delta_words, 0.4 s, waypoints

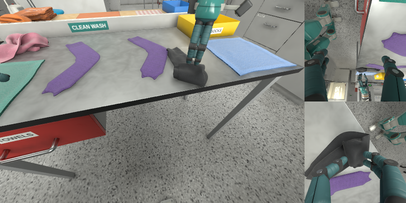R 131 163 321, -2 99 -10, -36 -11 -93, 38, tips 0 -28 145, 12 27 146, -12 27 147. L -297 132 107, 56 81 14, -26 1 97, 126, tips 0 75 145, 12 -74 147, -12 -74 147. Base. Head -15 50. Camera 1034, 0 77 64, 100 0 0

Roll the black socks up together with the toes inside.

R left 6 down 3 near 22 tipaway 11 cw 2 tipright 4 open 1t500499500i500500500m500501500 L up 1 tipaway 0 B500500500 E500500
